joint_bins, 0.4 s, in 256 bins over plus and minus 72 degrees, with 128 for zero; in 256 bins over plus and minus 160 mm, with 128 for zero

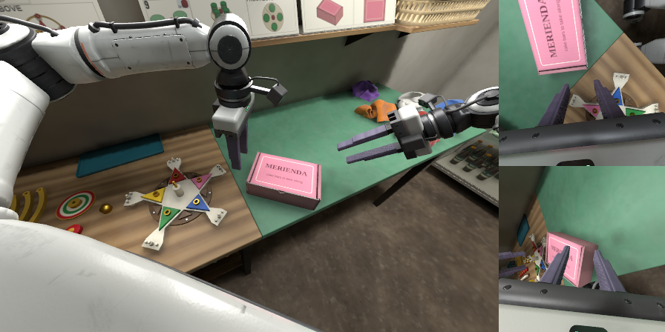R joints 89 42 -93 69 -47 68 15, 577 -139 933, 3 71 -71, 3 -71 -71, 50. L joints 103 39 -92 107 99 -92 -20, 439 149 956, 4 0 -100, -100 -5 -4, 50. Torso joints 314. Base. Head 18 49. Camera 144 25 1280, 63 21 -75, 32 -95 0

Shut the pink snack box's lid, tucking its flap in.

130 135 129 131 129 132 127 100 131 138 128 137 126 128 126 101 127 128 128 128 128 128
